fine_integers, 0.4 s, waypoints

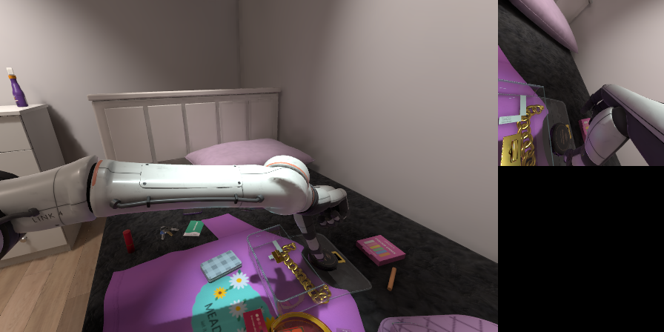R 743 630 95, 34 16 -93, 9 97 20, 62, tips 22 9 176, 21 123 178, 9 62 105, -14 57 94, -30 55 85. Camera 733 102 486, -33 87 -36, 94 34 -2
74267,63029,9491,1817,27883,2650,6198,2161,935,17650,2120,12318,17810,868,6208,10512,-1387,5724,9403,-2998,5547,8454

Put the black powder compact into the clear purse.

74103,63255,10374,7494,28913,3447,6188,2125,907,17653,2110,12385,17820,866,6209,10524,-1396,5726,9423,-2956,5544,8442
